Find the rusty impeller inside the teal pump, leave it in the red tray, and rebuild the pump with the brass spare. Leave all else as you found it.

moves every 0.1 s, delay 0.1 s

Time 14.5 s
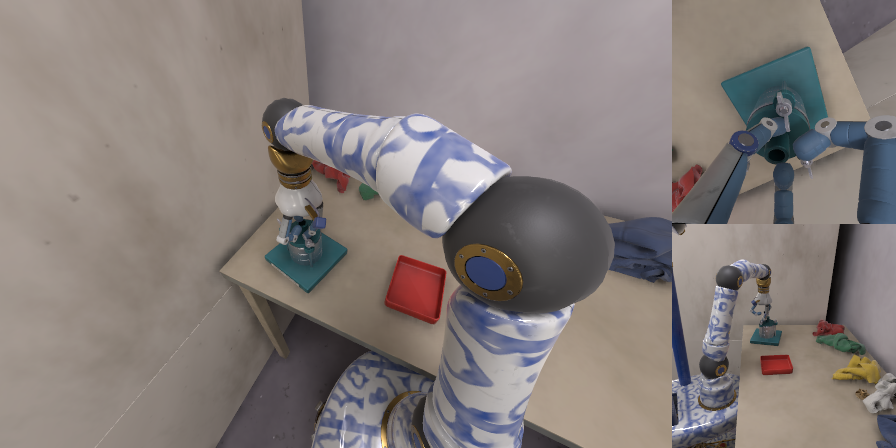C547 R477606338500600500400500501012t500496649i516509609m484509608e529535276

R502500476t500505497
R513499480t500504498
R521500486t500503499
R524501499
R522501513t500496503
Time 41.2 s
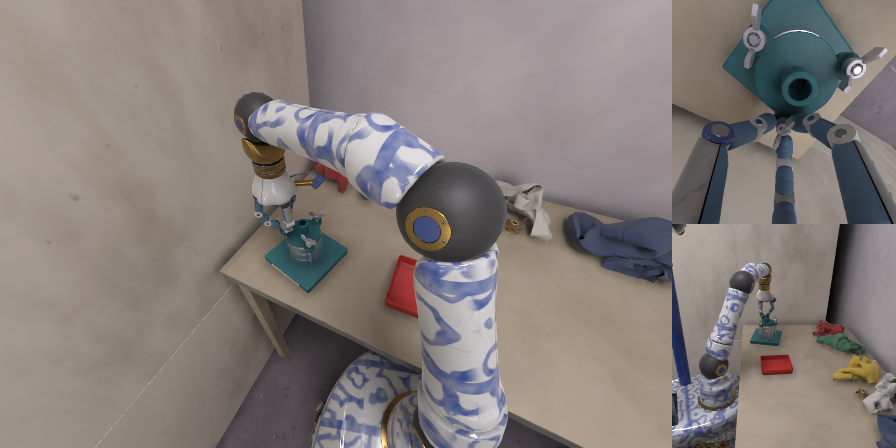C547 R466607349500600500457500410016t500484647i513508647m487509647e524542292

Rt500505500
Rt500504498i494495497m505496498
Rt500507496i489492494m510493495
Ri488492493
Rt500507496i490492494m508495496
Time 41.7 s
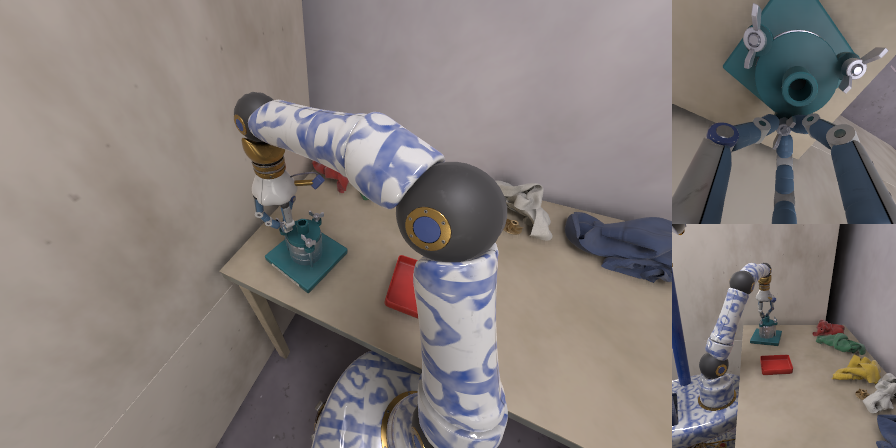C547 R466607349500600500457500410012t500486647i511508647m489507646e524542292

Rm507496496
hold
hold
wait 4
R500499500
R500498500
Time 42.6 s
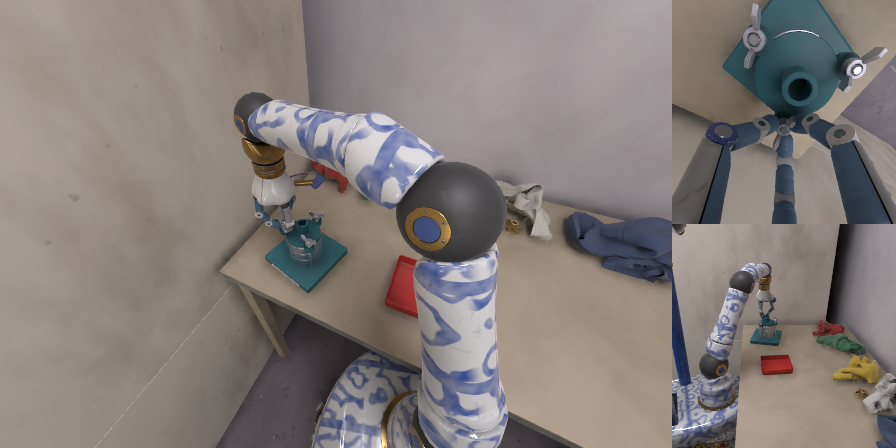C547 R466607349500600500457500410011t500486646i511508647m489507646e524542292

hold
hold
R501497500
R501490500
R501483501
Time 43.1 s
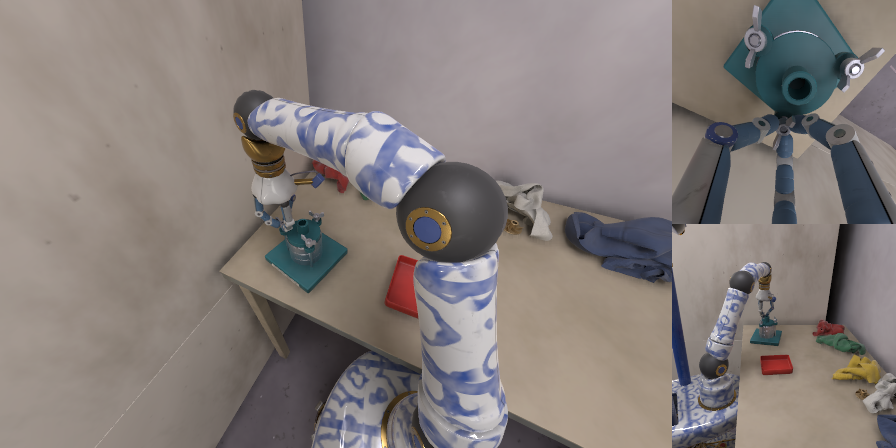C547 R466605349500600500457500410011t500486646i511507647m489507646e524542291

R503479505
R506478510
R510482519t500509496i489491493m508495495
R514488527t500507496i491492494m506496496
R519495536t500509496i490491494m507495496
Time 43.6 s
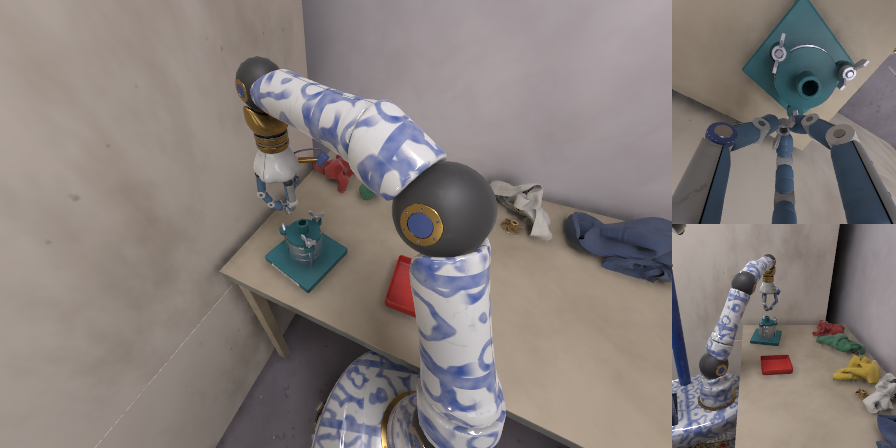C547 R470595357499600500457500410011t500485646i511507647m489507645e523544296

R522500541500500499500t500508496i491492494m506496497
R522505542
R520510538t500510496i489492494m508495496
R517517530t500511495i488491493m509494495
R512523523i488491492m510493494
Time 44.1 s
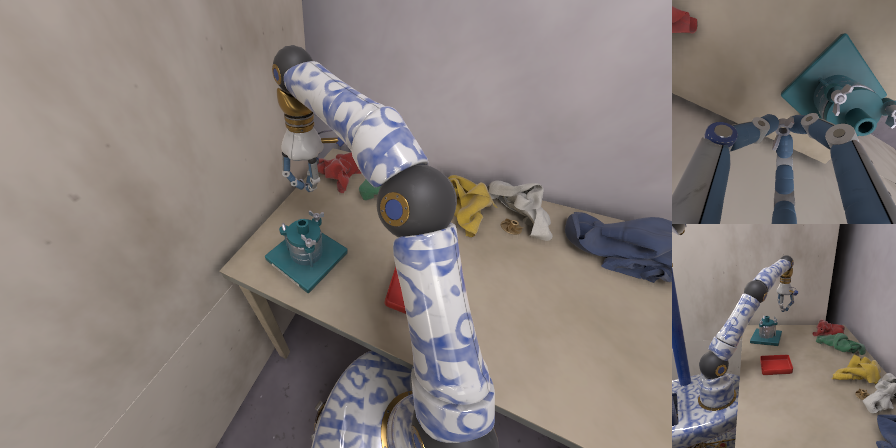C547 R481599376500600499458499409011t500485646i511507646m489507645e522555309

R508532516t500508496i492493495m506495497
R505542511
R503551506i491493495
R502555503t500510495i490492494m509494495
R501549501t500511495i489491493m510494495
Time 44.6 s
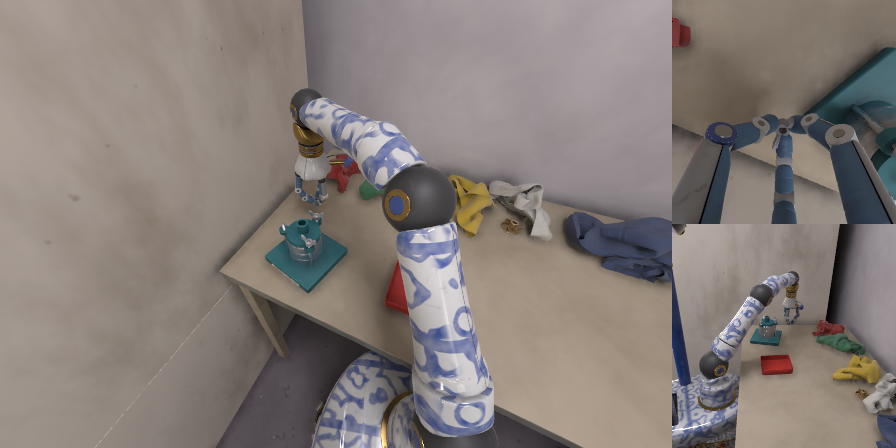C547 R484622382500600499458500409011t500485646i511507646m489507646e526557313

R500538500t500511494i488491492m510493494
R500525499
R500514499
R500506500t500509496i490492494m508494496
Rt500508497i493493496m506496497
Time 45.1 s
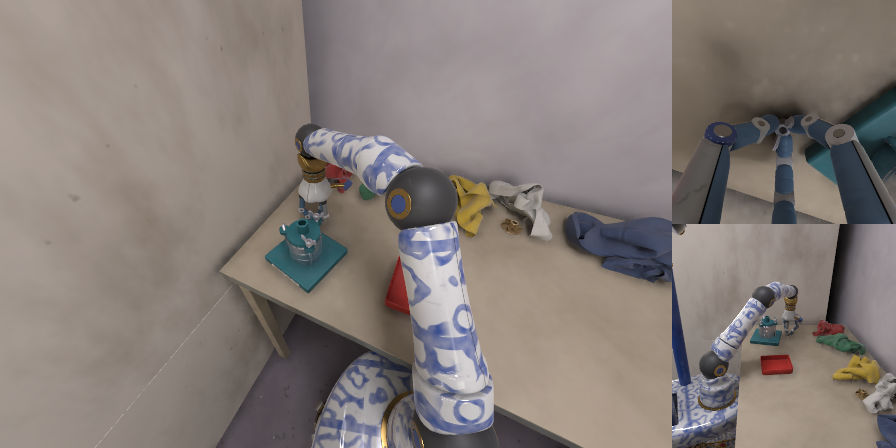C547 R484635382500600500457500410011t500485646i511506646m489507646e527558314

hold
Rt500509496i491492494m507495496
Rt500508496i492494495m506496496
Rt500503499i497498499m502498499
R500500500500499500500t500499500i501500500m499500500
Rt500498500i501500500m499501500
Rt500498500i502501500m498501500
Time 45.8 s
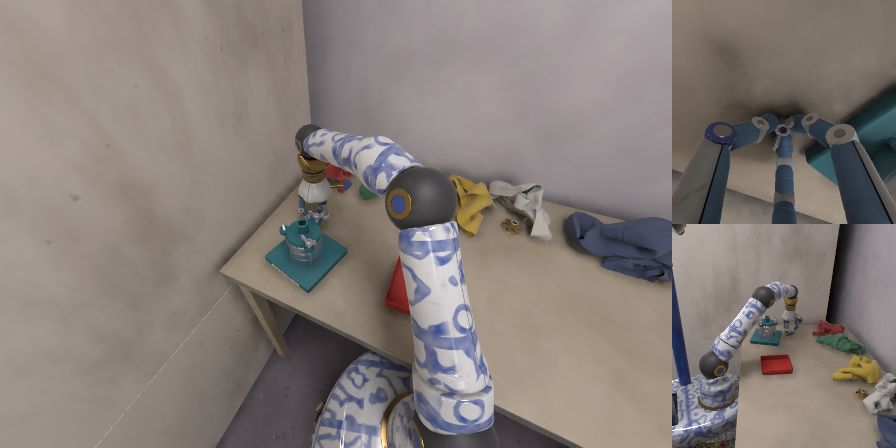C547 R484635382500600500458500409014t500483647i512507647m488508646e527558314

Rt500498500i502501500m498501500
Rt500495500i507504500m495503500
Rt500488500i514507500m490505501
R500498500t500488500i516509500m489506501
R500491500
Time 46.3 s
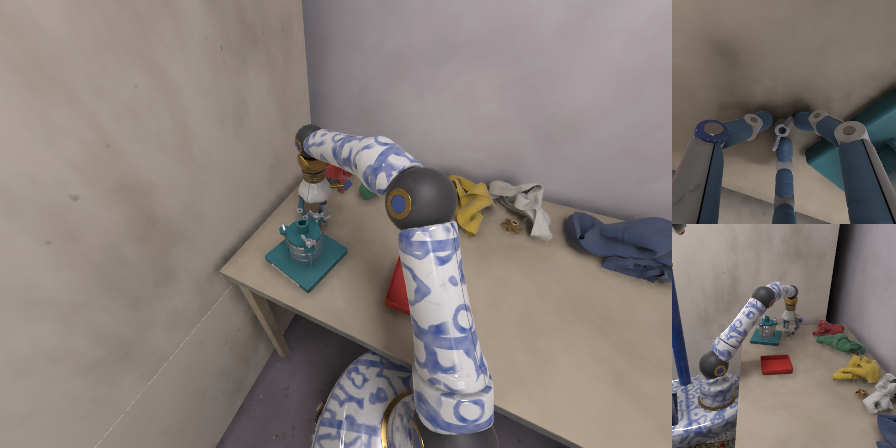C547 R484635382500600500458500409036t500473647i523513646m479512647e527558314

R500481500500501500500t500498500i504502500
R500466499500503500500i499499500
R500454499500504500500i497498500
R500447497500506500500
R501447495500509500500
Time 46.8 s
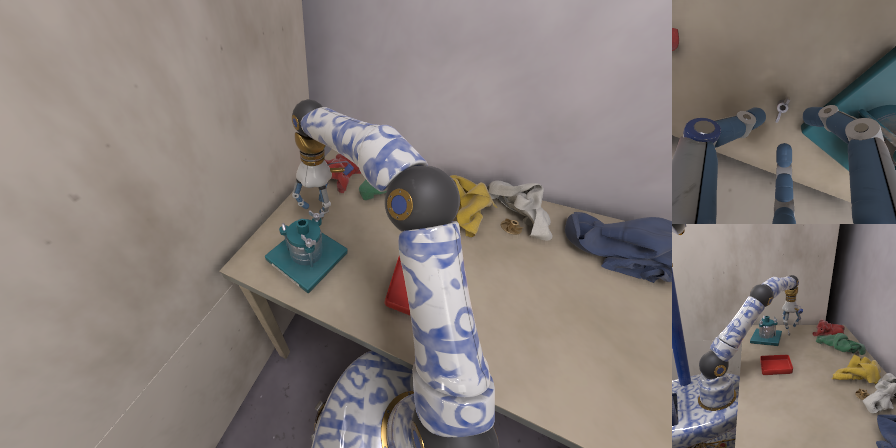C547 R484616381500600500453500412043t500470647i526515646m475515647e526556311

R501455492500509500500
R501467487499507500500
R501478479499506500500
R503485470500507500500
R504491461500507500500
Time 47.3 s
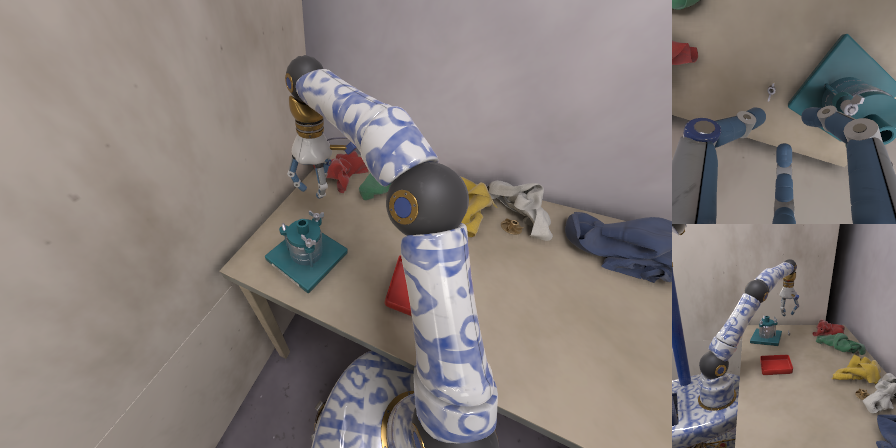C547 R484599372500600500441500419043t500470647i525514646m475515647e526549303

R503495458499506500500
R503497464499505500500
R502499475
R501500487500501500500
hold
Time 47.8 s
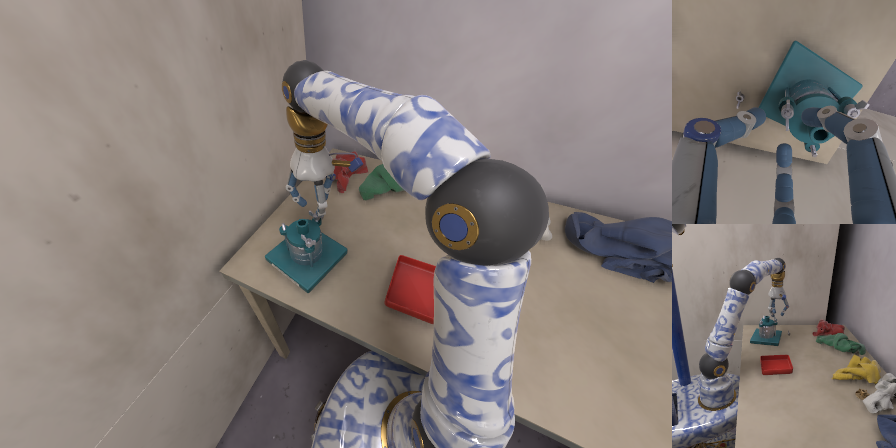C547 R485598356500600501435500424043t500470647i525514646m475515647e530539288

hold
R500500501499500500500
hold
hold
R500503500500483500500t500503500i498499500m503498500
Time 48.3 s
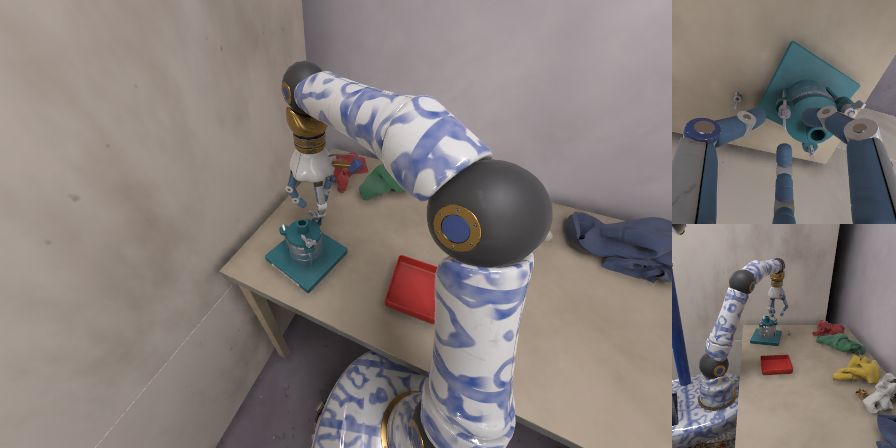C547 R485598356500600500435500424043t500470647i525514646m475515647e530540289

R500508500500467500500t500505500i496498500m505497500
R501512500500464500500t500505500i496498500
R500514500500471500500t500505500i496498500m505497500
R500515500500483500500t500505500i496498500m505497500
R500514500t500505500i496498500m505497500
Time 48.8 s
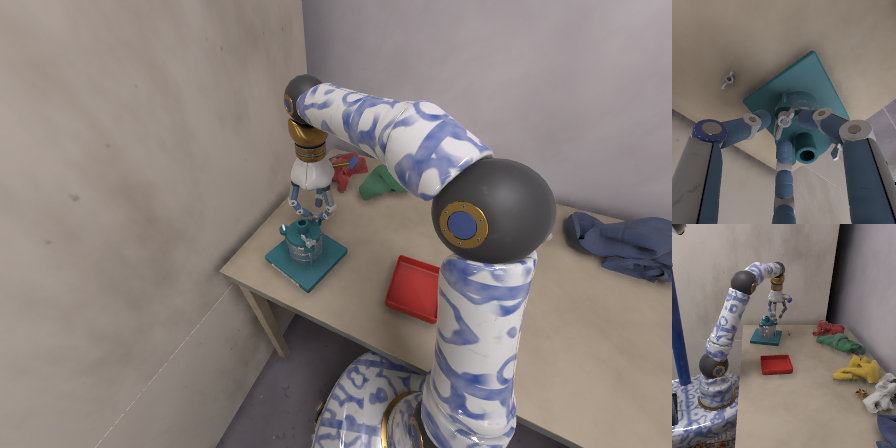C547 R485605356500600500480500402029t500478647i520512646m481511647e532540290

R501508500t500505500i496498500m505497500
R500503500t500505500i496497500m505497500
Rt500505500i496497500m505497500
Rt500505500i496497500m505497500
R501499500t500505500i495497500m501499499
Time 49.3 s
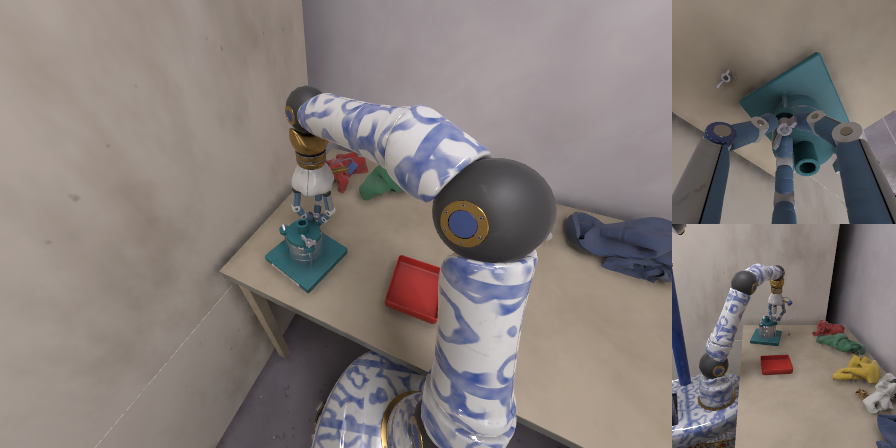C547 R485607356500600500480500402016t500485647i515509647m488508648e532540290

Rt500500499i495497500
Rt500500499i494496499
Ri494495499
Rt500502499i497497498m502498499
Rt500506498i493495496m507495497
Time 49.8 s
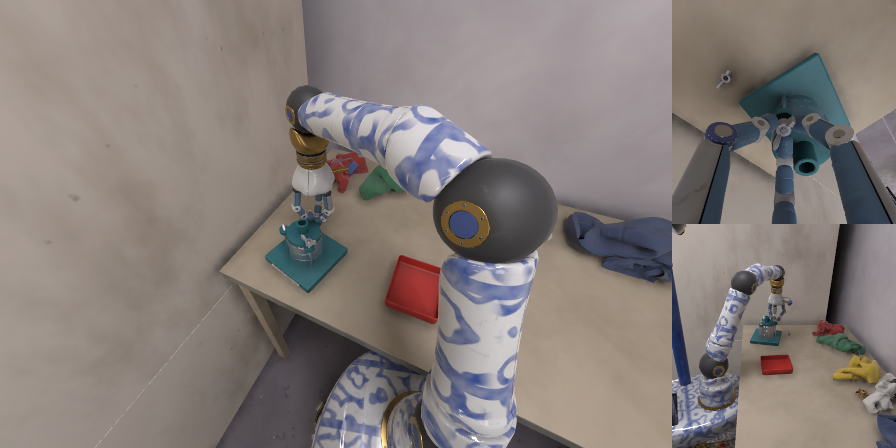C547 R485607356500600500480500402014t500485647i512508648m487508647e532540290

Rt500510495i488492492m512492493
Rt500512495i485490491m514491492
Rt500508496i490493494m508494495
R500499500
hold
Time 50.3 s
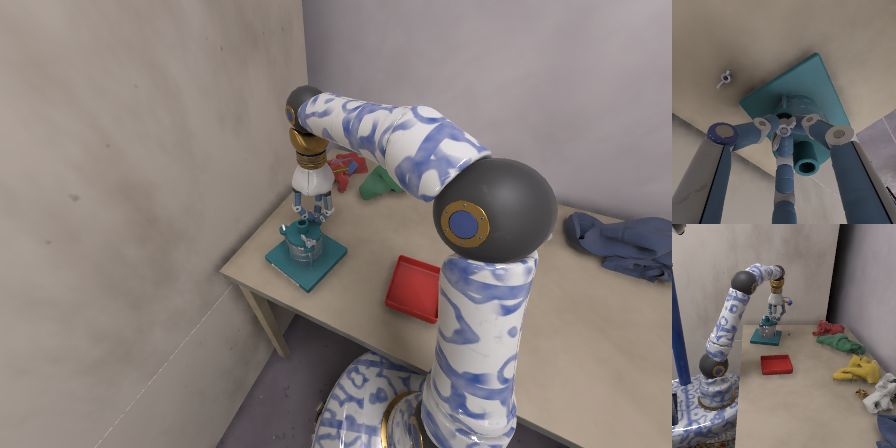C547 R485607356500600500480500402011t500486646i511508647m489507646e532540290

R500498500i491492494
hold
hold
R500498500
R500491500
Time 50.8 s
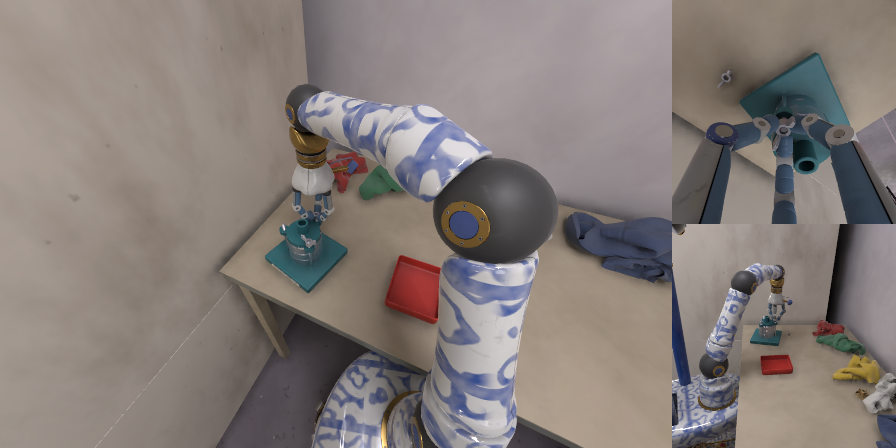C547 R485606356500600500480500402011t500486646i511507647m489507646e532540290

R501484500
R503480504
R507479509
R511485515
R515493520
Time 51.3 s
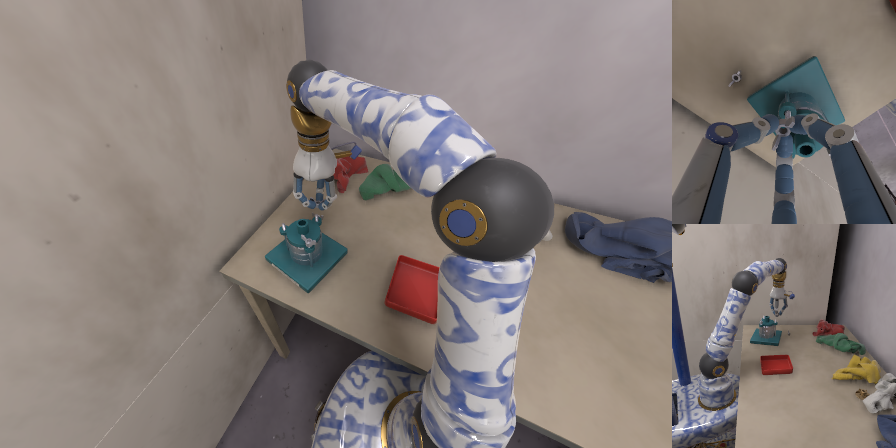C547 R488597360499600500480500402011t500485646i511507647m489507646e532541292

R517503523
R517512523
R516521521
R515529521
R516538521501500499500
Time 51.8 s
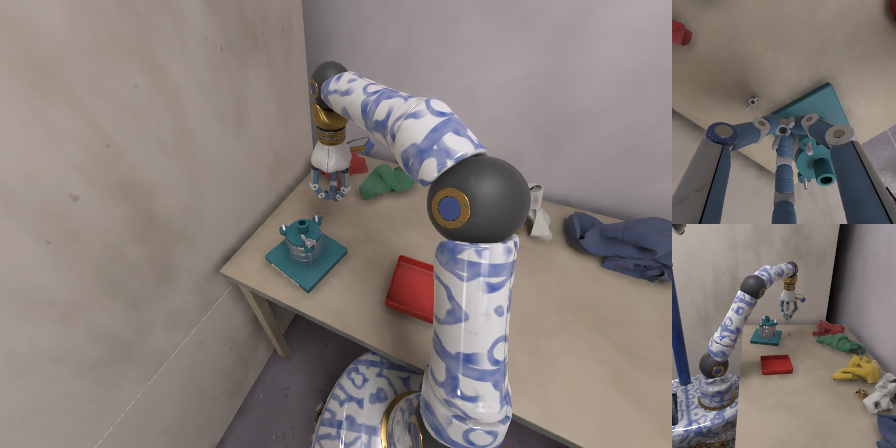C547 R497605371499600499480499402011t500485646i511507647m489507646e535545299

R516545522t500510496i490492494m508493495
R515548520t500511495i489491493m510492494
R514547519t500512494i488490492m511492493
R510540513
R505531507
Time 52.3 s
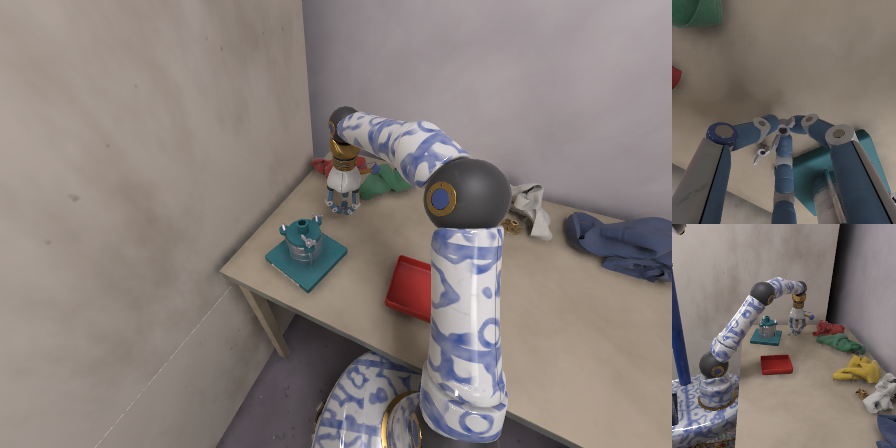C547 R504629381500600499480500402011t500486646i511507647m489506646e538552308

R502520503
R501512501
R500506499t500508496i492492495m506494496
hold
Rt500509496m507494496
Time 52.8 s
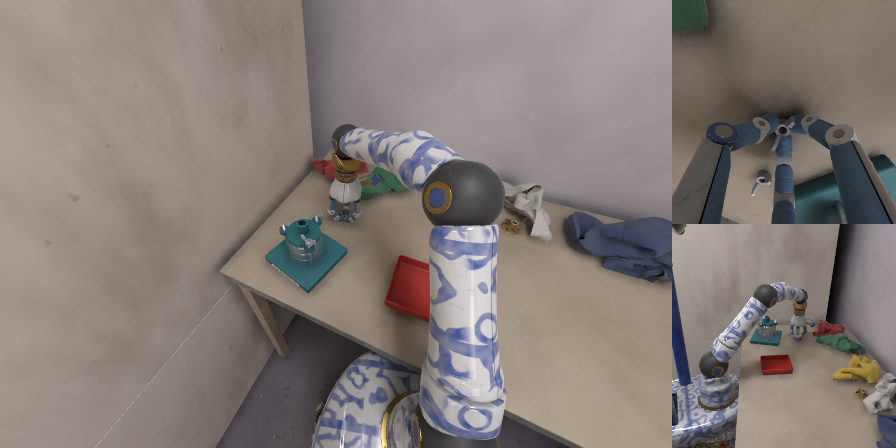C547 R505635382500600500480500402011t500485647i511506647m489506646e538553310

Rt500511495i490492494m509494495
Rt500509496i492494495m507495496
Rt500503499i497498499m502498499
R500500500500499500500t500499500i501500500m499500500
Rt500498500i501501500m499501500
Rt500498500i502501500m498501500
Rt500498500i503501500m498501500
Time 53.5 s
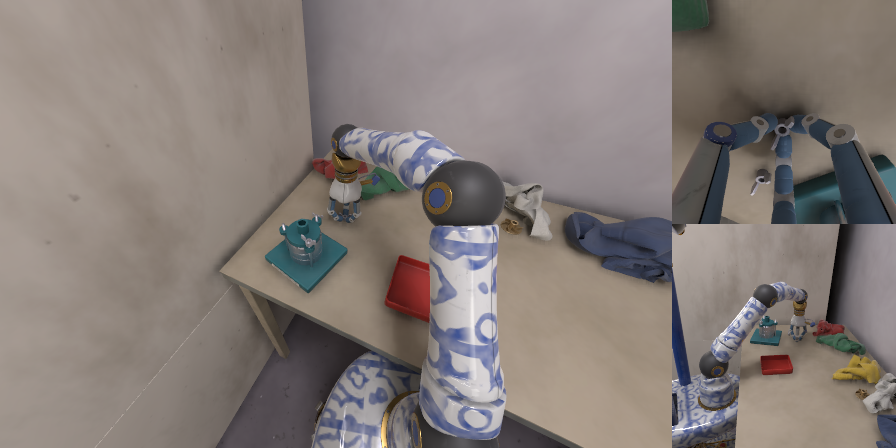C547 R505635382500600500481500402014t500483647i512508647m487507646e538553310

Rt500494500i507503500m495503500
Rt500488499i514507499m490506500
R500498500t500485499i516509499m490506500
R500490500t500490499i509505500
R499480500500501500500t500498501i503502501m496503501
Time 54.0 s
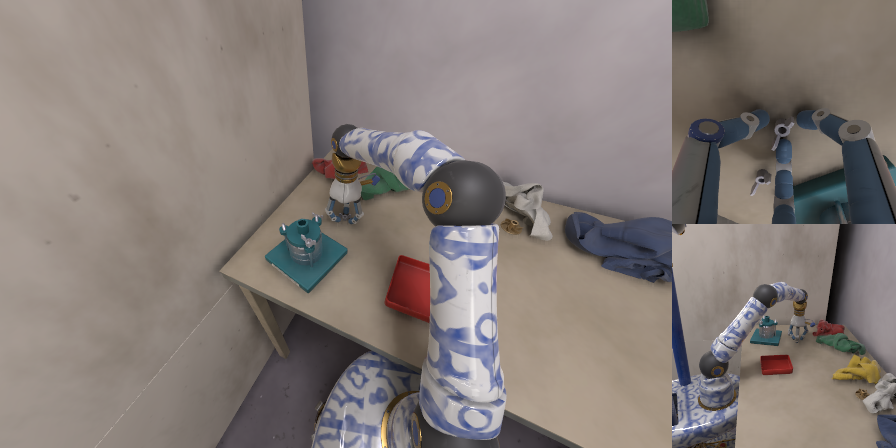C547 R505634382500600500481500402041t500470646i525515646m478513646e538553309

R498468497500503500500t500502501i499499501
R496459492500505500500
R493451485500508500500t500502500m499500500
R491449480500510500500
R490455478499510500500
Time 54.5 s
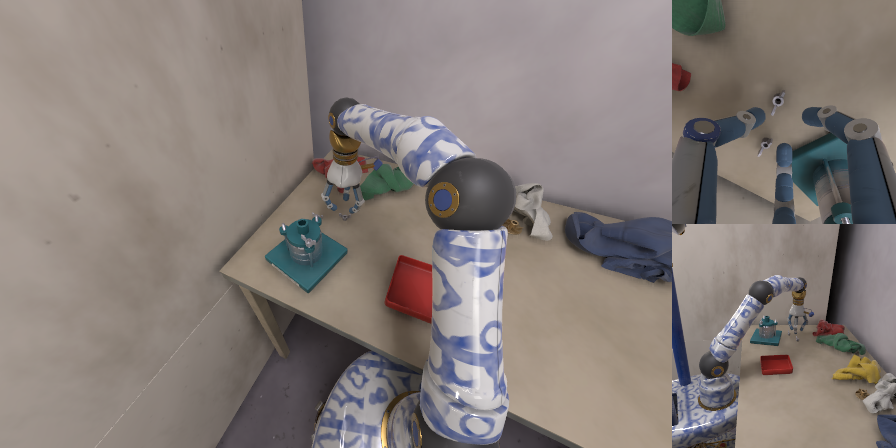C547 R502614377500600501472501404043t500470647i526514647m475515647e536547302

R490463479499510501500
R490472478499510500500
R488477475500510500500
R486483472500509500500
R485488468499509500500
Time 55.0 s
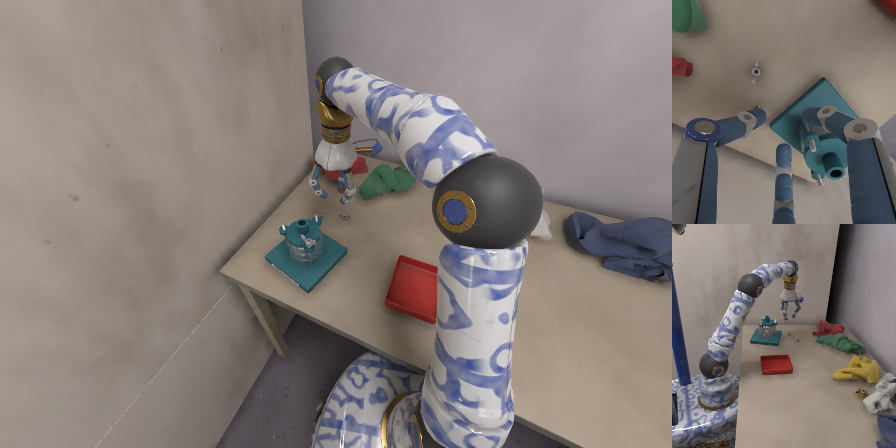C547 R496598365500600501455501411043t500471647i526514647m475514647e534541291

R483493463499510500500
R480497458499511500500
R478500455500511500500
R478504455500510501500
R483507465499507501500
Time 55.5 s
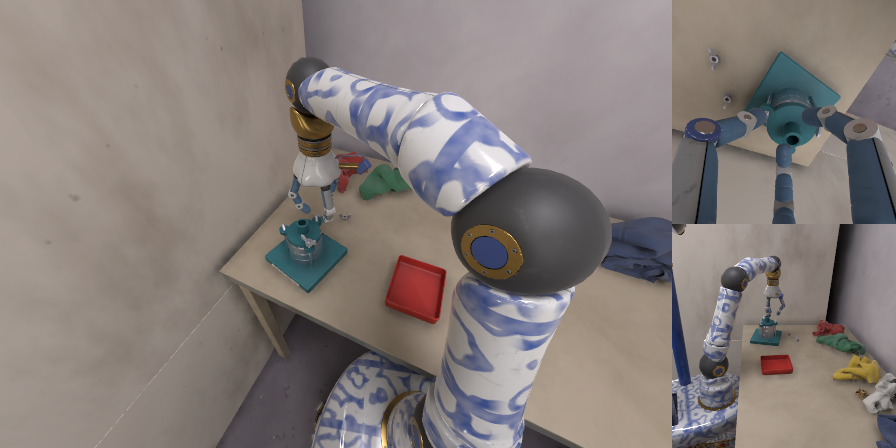C547 R486595344500600501439501421043t500471647i526514647m475514647e532534275

R490508478499504500500
R495506490
hold
hold
hold
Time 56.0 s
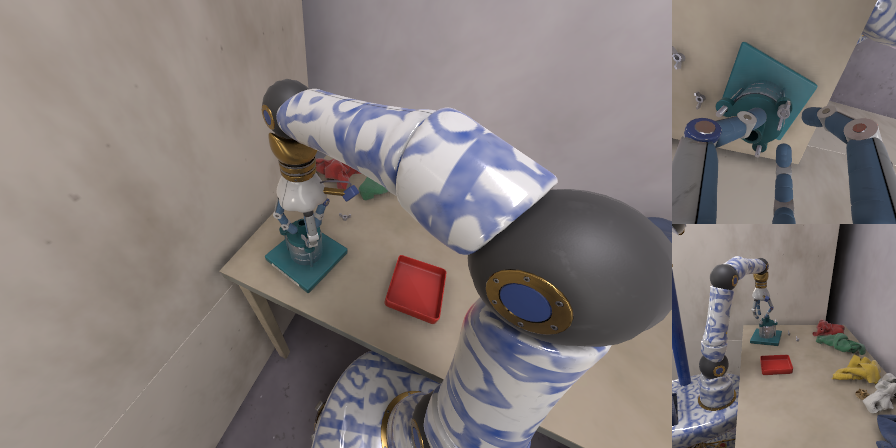C547 R482598336500600500435500424043t500471647i526514647m475514647e531533271

hold
R500509501500490500500t500503500i497499500m503499500
R500519501500481500500t500505500i495498500m505497500
R500521500500485500500t500505500i495498500
R500517500t500505500i496497500m505497500
